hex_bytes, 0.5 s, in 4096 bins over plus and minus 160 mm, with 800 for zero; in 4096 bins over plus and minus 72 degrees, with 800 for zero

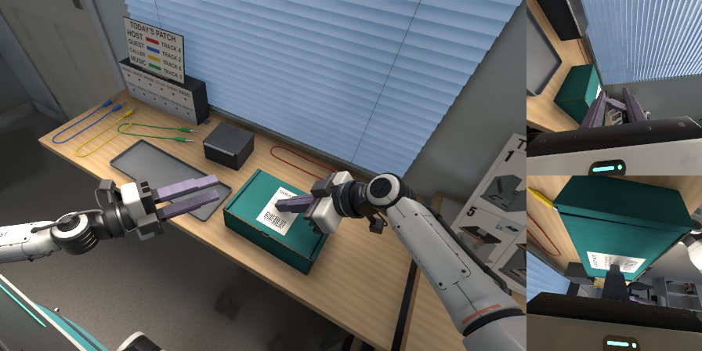R 68 533 360, -60 70 38, -53 1 -85, 0. L -90 473 359, 88 5 47, 3 -100 6, 40. Base. Camera 634, 3 76 65, 100 -4 0

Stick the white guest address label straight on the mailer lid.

79B9C27A0800800800FFC800800800800800800B0B800800800
